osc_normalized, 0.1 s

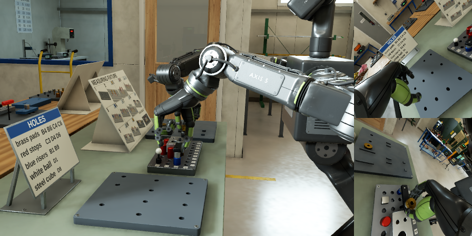R 451 -56 88, 1 0 -100, -57 -82 0, 28, tips 15 23 125, 24 66 126, 7 67 126, -10 41 66, -22 39 59. L 423 386 156, 0 0 -100, -99 17 0, 28, tips 15 -17 124, 15 -77 125, 6 -43 75, -10 -40 66, -22 -39 60. Base. Camera 296 1172 399, 14 -96 -22, -99 -15 2

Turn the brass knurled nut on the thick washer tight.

[0.003, -0.001, 0.000, -0.005, 0.006, -0.142, 0.76, 0.005, 0.043, -0.013, -0.007, -0.010, -0.006, -0.006, -0.012, -0.008, 0.000, 0.000, -0.008, -0.001, 0.007, -0.013, 0.000, 0.000, 0.000, 0.000, 0.000, 0.000, 0.41, 0.000, 0.000, 0.000, 0.000, 0.000, 0.000, 0.000, 0.000, 0.000, 0.000, 0.000, 0.000, 0.000, 0.000, 0.000, 0.000, 0.000, 0.000]
